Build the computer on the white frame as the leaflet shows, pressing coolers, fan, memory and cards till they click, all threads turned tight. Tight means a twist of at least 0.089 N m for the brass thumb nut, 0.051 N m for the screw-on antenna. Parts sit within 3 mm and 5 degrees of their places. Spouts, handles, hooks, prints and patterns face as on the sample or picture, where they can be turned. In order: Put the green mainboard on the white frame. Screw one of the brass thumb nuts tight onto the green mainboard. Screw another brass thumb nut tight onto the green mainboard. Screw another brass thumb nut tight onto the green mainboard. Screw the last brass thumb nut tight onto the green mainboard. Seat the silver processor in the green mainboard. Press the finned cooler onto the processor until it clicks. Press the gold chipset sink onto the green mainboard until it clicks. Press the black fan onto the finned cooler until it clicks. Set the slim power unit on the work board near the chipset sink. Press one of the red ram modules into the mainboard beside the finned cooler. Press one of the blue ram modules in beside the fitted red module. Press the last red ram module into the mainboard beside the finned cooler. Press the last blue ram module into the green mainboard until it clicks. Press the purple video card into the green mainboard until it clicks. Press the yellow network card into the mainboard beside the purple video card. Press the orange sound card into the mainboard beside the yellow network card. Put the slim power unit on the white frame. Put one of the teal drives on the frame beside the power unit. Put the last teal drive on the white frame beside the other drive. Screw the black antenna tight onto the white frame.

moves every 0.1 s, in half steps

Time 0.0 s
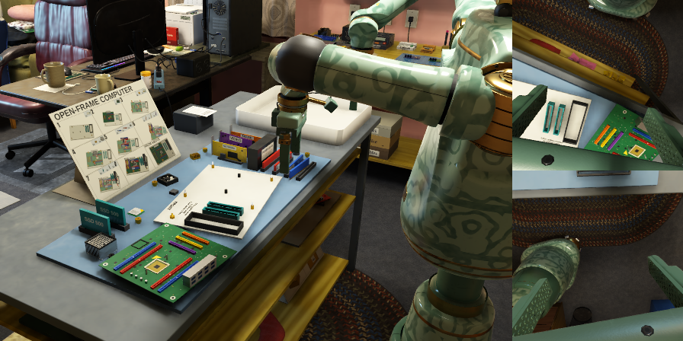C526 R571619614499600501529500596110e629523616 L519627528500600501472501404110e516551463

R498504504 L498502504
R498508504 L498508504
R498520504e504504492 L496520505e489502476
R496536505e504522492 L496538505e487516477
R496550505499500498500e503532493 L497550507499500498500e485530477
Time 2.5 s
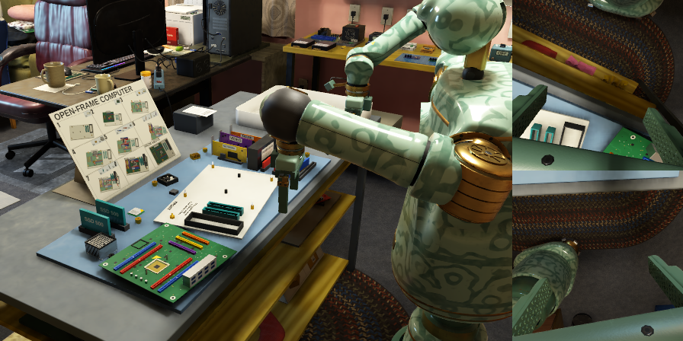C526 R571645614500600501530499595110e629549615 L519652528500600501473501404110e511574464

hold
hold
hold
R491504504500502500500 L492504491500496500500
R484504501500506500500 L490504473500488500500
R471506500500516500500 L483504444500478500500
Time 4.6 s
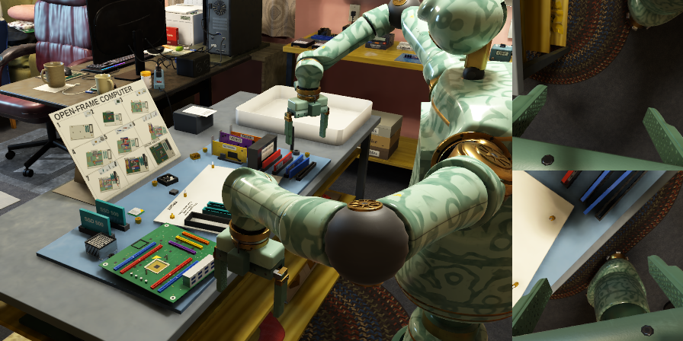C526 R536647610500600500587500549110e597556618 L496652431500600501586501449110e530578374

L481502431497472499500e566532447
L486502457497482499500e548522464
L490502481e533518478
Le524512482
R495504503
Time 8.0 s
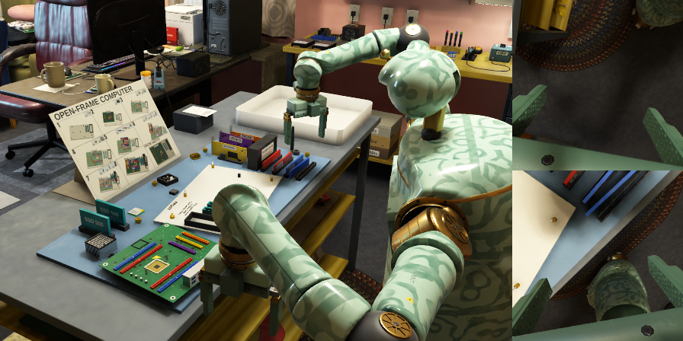C526 R536647611499600500587500549110e605576616 L493652420499600500592501462110e534611367

Re508508487 Le511542491
Re507504488 L498504504e512538490
Re507502488 L496506505e512534490
R497506502 Le515528490
hold
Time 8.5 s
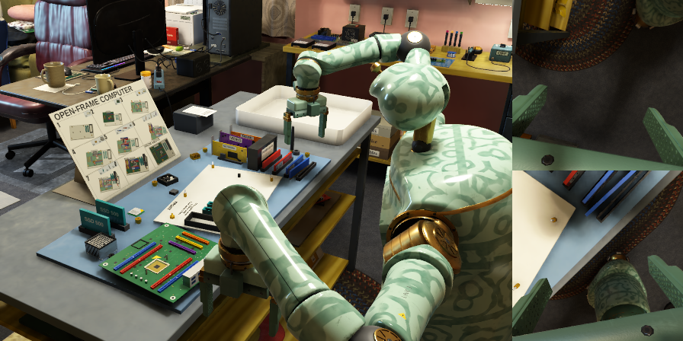C526 R536647611500600500587500549110e606580615 L493652420500600500592500462110e533616367

hold
hold
L498504504
hold
hold
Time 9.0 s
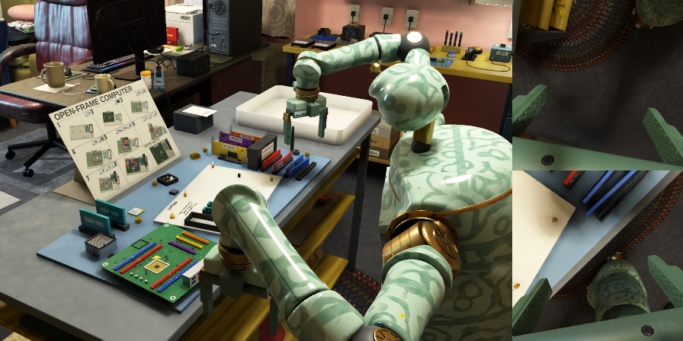C526 R536647611500600500587500549110e606580615 L493652420500600500592500462110e533616367

hold
R498504504 B503497497
B508492493
B513487487
B518482481
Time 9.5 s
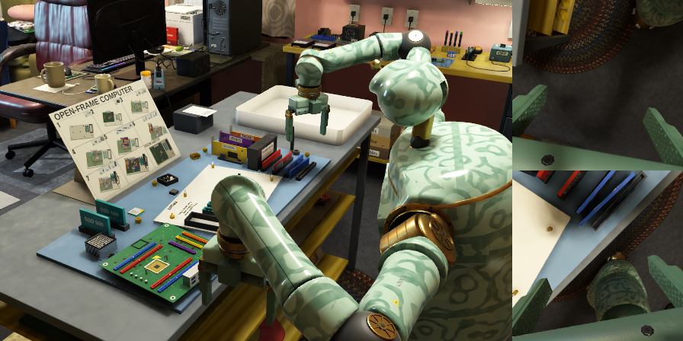C526 R538647618499600500588501547110e605580618 L491651429499600500591501459110e530617372

B522478477
B524475477
B525474477
B525473476
B525472474
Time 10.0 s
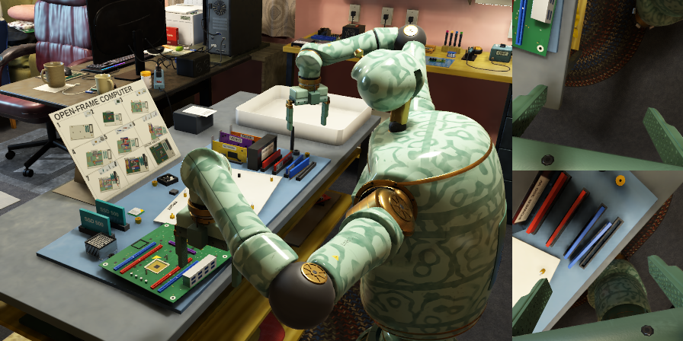C526 R540647640500600500592500539110e606579634 L476652456499600500588500452110e512617396

B525472474
B524474476
B522476479
B519479481
B515483485
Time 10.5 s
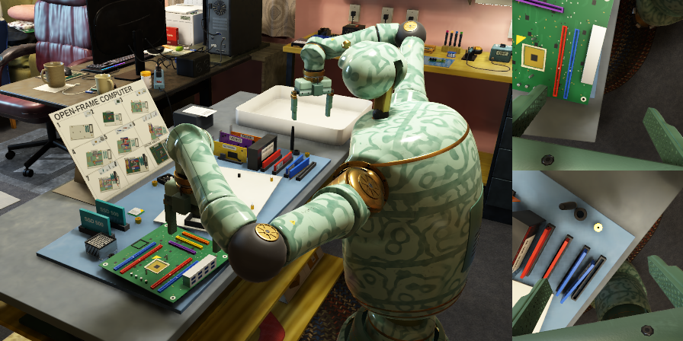C526 R546648662500600500595500531110e611579651 L467652483500600500583500445110e497617421

B511488489
B507493493
hold
hold
hold
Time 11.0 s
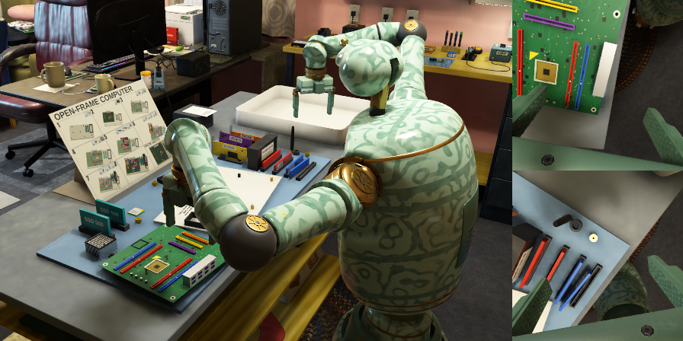C526 R547647666500600500596500529110e613579655 L465652489499600500582500443110e493617428

hold
hold
R496504501 L497504503 E505501
E525503
E549506
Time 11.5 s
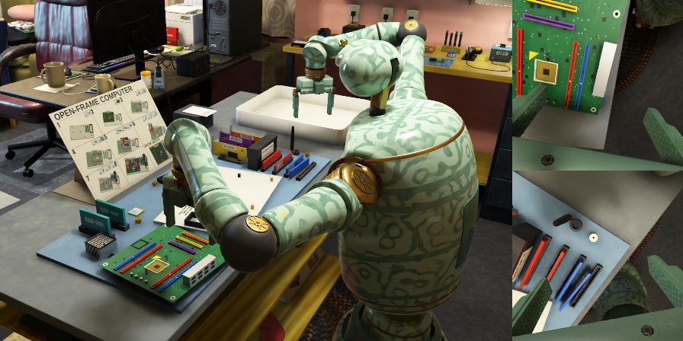C526 R547648665500600500596500529110e613579655 L465652489499600500582500443110e493617428

E565507
E559507
hold
hold
hold
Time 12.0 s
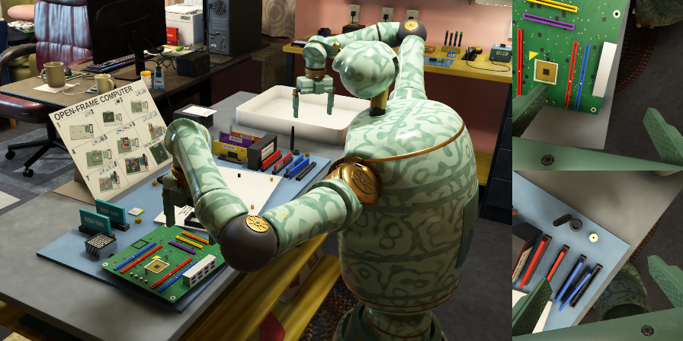C526 R547648665500600500596500529110e613579655 L465652489500600500582500443110e493617428

hold
hold
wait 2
L500520504500500500460
L504540507500500500460
L509568509500498500460
